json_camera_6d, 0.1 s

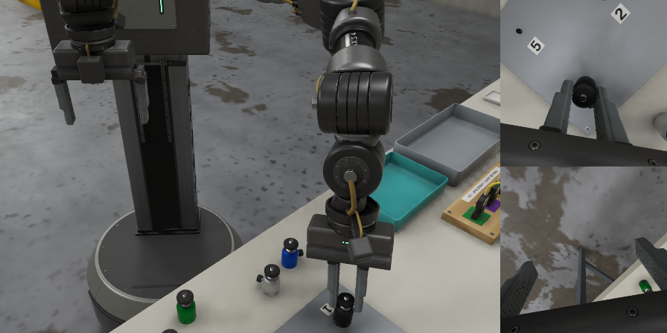R -237 -85 732, -2 82 58, 100 -2 6, 110. L 138 191 635, 2 94 35, -95 -9 30, 24. Camera 576, 2 -82 -58
{"right": {"position": [-0.237, -0.085, 0.732], "rotation": [-0.063, -0.578, 0.814, 0.998, -0.020, 0.063], "gripper": 0.110}, "left": {"position": [0.138, 0.191, 0.635], "rotation": [-0.314, 0.341, -0.886, -0.949, -0.090, 0.301], "gripper": 0.024}}

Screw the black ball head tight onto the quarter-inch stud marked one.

{"right": {"position": [-0.237, -0.085, 0.733], "rotation": [-0.063, -0.577, 0.814, 0.998, -0.021, 0.063], "gripper": 0.110}, "left": {"position": [0.137, 0.190, 0.635], "rotation": [-0.751, 0.260, -0.607, -0.659, -0.242, 0.712], "gripper": 0.016}}
